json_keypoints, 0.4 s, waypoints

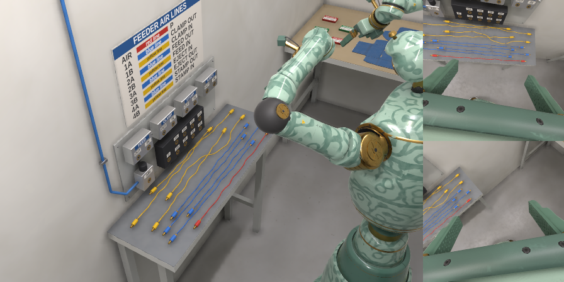R 399 -191 508, 58 -11 -80, -17 -99 1, 110. L 396 215 510, 58 7 -81, 18 -98 4, 110. Base. Camera -410 1145 1311, 59 -47 -66, -64 -77 -3
{"right": {"points": [329.1, -178.3, 604.5, 410.3, -127.1, 507.5, 388.1, -255.2, 508.5]}, "left": {"points": [326.7, 206.4, 607.1, 407.5, 151.3, 511.9, 384.8, 279.2, 507.3]}, "base": [0.0, 0.0, 0.000]}

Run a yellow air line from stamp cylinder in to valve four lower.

{"right": {"points": [329.1, -178.1, 604.7, 410.4, -127.0, 507.8, 388.1, -255.0, 508.7]}, "left": {"points": [326.2, 206.0, 608.7, 409.0, 154.3, 513.3, 385.4, 282.2, 512.2]}}
